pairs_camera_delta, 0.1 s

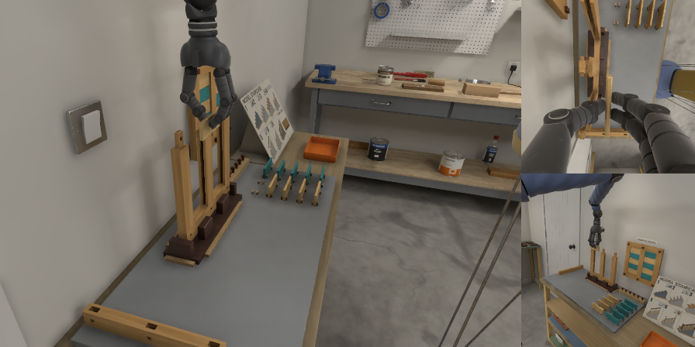R -118 -131 804, 1 89 46, 96 12 -25, 4, tips 0 -14 176, 15 12 178, -15 13 178. Base. Camera 637, 4 -88 -46

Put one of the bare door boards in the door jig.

position x=-10 y=-2 z=-1 rotation rx=+0.0 ry=-0.1 rz=+0.3 grip=-4 thumb thumb_x=+0 thumb_y=+8 thumb_z=-3 index index_x=+0 index_y=-6 index_z=-2 middle middle_x=+0 middle_y=-5 middle_z=-2 | base forward=+0 left=+0 turn_left=+0.0
